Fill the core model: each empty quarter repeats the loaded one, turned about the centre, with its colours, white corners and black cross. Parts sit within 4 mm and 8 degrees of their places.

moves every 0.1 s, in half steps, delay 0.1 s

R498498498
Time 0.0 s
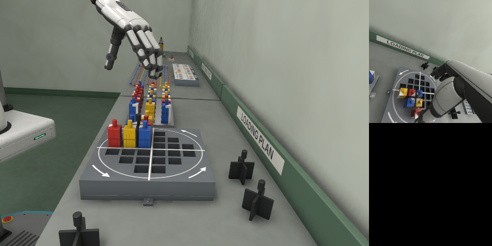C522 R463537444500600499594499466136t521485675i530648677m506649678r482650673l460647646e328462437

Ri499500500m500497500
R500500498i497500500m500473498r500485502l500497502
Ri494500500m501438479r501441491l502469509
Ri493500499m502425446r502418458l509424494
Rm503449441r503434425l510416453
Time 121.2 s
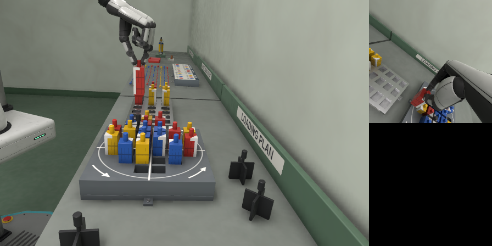C522 R465535471507600503598493517001t522549676i523578678m509565589r486561580l469560572e328462436

R518498393
R518498393
R520500393
R520498395
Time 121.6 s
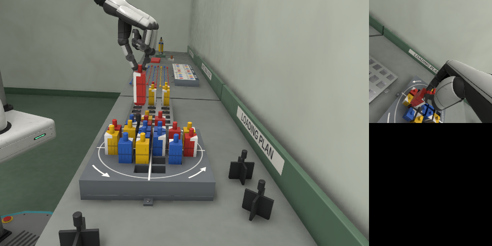C522 R469535448507600503598493517001t522549676i523578678m509565589r486561580l469560572e330462439

R518498393
R518498393
R518500395
R519500397
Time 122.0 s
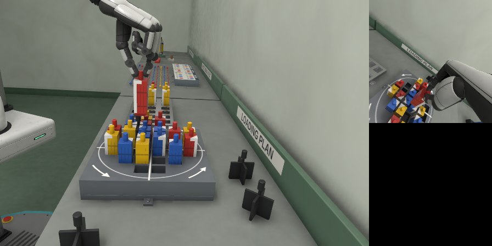C522 R473535424507600503598493517001t522549676i523578678m509565589r486561580l469560572e339461440

R519502399
R514520418
R509540444
R503544469498502498500
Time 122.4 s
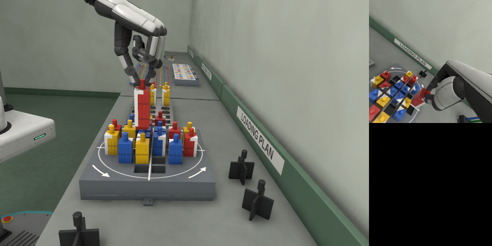C522 R477537403506600503598493517001t522549676i523578678m509565589r486561580l469560572e349461436

R500534488
R498516500
hold
hold
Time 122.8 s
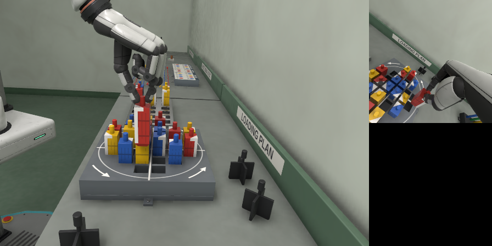C522 R478545399507600502598493516001t522549676i523578678m509565589r486561580l469560572e352462434

hold
hold
hold
R498498500
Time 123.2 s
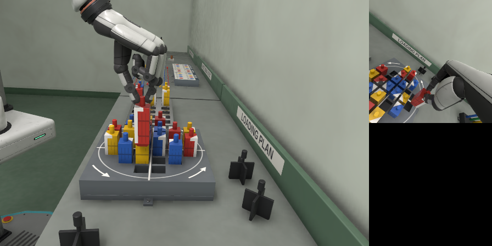C522 R478545399507600502598493516001t522549676i523578678m509565589r486561580l469560572e352462434

hold
hold
R498514500503496504500
R500532498503492506500
R500550498
